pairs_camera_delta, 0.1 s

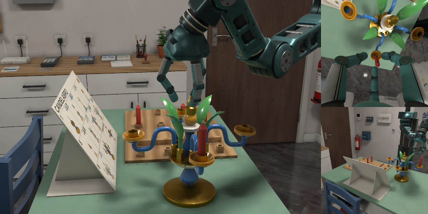R 60 -25 835, 3 92 40, 99 3 -15, 40, tips 0 -28 153, 24 14 152, -25 14 152. Base. Camera 571, -1 -95 -32

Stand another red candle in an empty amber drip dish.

position x=-30 y=-22 z=+46 rotation rx=-0.8 ry=+3.4 rz=+0.9 grip=+1 thumb thumb_x=+0 thumb_y=-1 thumb_z=-1 index index_x=+1 index_y=+0 index_z=+0 middle middle_x=+0 middle_y=+0 middle_z=+0 | base forward=+0 left=+0 turn_left=+0.0
